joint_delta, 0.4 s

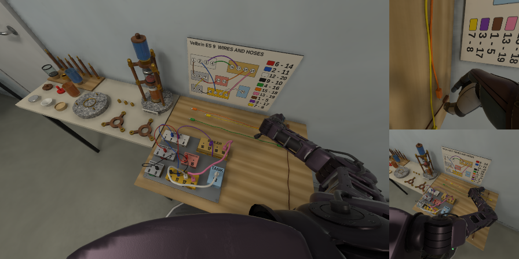R joints 28 52 -52 79 -5 -66 38, 490 -474 40, -12 -75 -66, 99 -15 0, 15, tips 13 20 104, 13 58 106, 5 36 62, -8 34 55, -18 32 50. Torso joints 720. Base. Head -5 57. Camera 120 -9 647, 54 -4 -84, -8 -100 0

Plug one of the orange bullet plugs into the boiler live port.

R501463497441477518516499t500500500i500500500m500500500l500500500 B500500500 E499500
